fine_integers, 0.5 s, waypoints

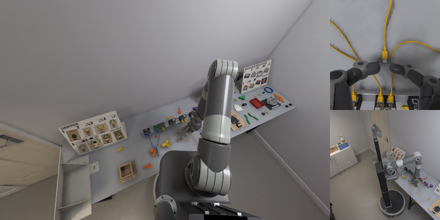R 444 -74 64, 0 0 -100, -42 91 0, 17, tips 0 -21 158, 30 125 156, 0 19 160, -30 125 156. Base. Camera 11 159 1043, 56 2 -83, 4 -100 0
44447,-7360,6390,-6738,30677,-62,1720,0,-2133,15776,3034,12505,15642,0,1917,15999,-3034,12495,15642,0,0,0

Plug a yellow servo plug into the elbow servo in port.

42816,-8398,2537,-9184,29986,-73,1751,0,-2162,15788,3034,12494,15653,0,1899,15964,-3034,12485,15653,11,0,4
